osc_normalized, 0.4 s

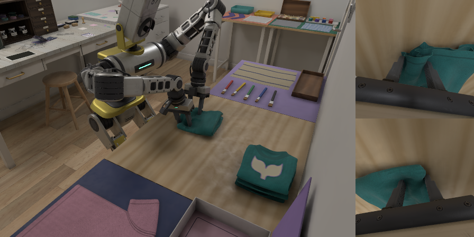R 347 -8 18, 11 24 -96, -97 -18 -15, 42. L 322 99 18, 11 -27 -96, 99 8 9, 45. Base. Camera 909 -738 660, -53 64 -56, 77 64 1

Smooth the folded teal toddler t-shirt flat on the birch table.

[-0.002, 0.006, -0.007, -0.010, -0.002, 0.000, 0.34, 0.005, 0.002, -0.002, 0.000, 0.000, 0.000, 0.29, 0.000, 0.000, 0.000]
